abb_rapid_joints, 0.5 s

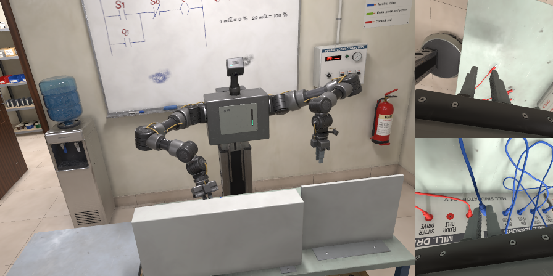R joints 93 42 -101 107 -53 -24 128, 625 -222 151, 54 21 -81, -35 94 1, 11. L joints 126 55 -123 131 -75 13 72, 399 360 212, 0 0 -100, 100 0 0, 24. Torso joints 734. Base. Camera 1724 -261 960, -92 4 -39, 8 99 -9
T_ROB_R: MoveAbsJ [92.7,42.2,-101.2,106.8,-52.7,-24.1,127.8], vmax, fine, tool0;
T_ROB_R: g_MoveTo 10.6;
T_ROB_L: MoveAbsJ [126.1,54.9,-123.0,131.3,-75.1,13.5,72.3], vmax, fine, tool0;
T_ROB_L: g_MoveTo 24.5;
Set_torso [734.1];
Set_base [0.0,0.0,0.0];

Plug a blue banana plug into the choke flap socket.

T_ROB_R: MoveAbsJ [87.2,23.2,-102.3,86.0,-57.0,-34.9,147.2], vmax, fine, tool0;
T_ROB_R: g_MoveTo 0.4;
T_ROB_L: MoveAbsJ [125.6,54.9,-123.1,131.4,-74.8,12.9,72.4], vmax, fine, tool0;
Set_torso [737.5];
